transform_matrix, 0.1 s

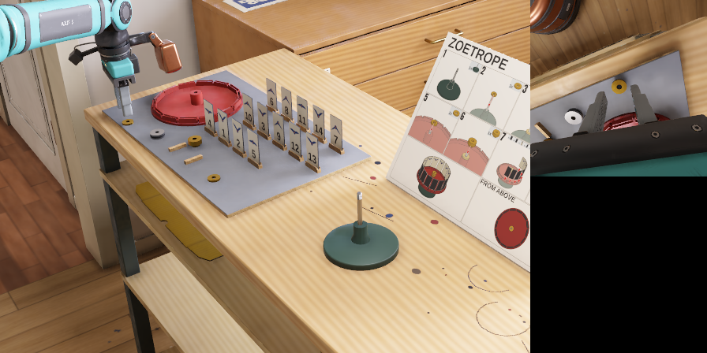R 515 457 51, 0 0 -100, 0 100 0, 36. Camera 178 -1332 888, 30 81 -51, 92 -39 -8
matrix: -1.000 0.000 0.000 0.515 0.000 1.000 0.001 0.457 0.000 0.001 -1.000 0.051; gripper: 0.036

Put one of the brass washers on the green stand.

matrix: -1.000 0.000 -0.001 0.515 0.000 1.000 0.001 0.457 0.001 0.001 -1.000 0.047
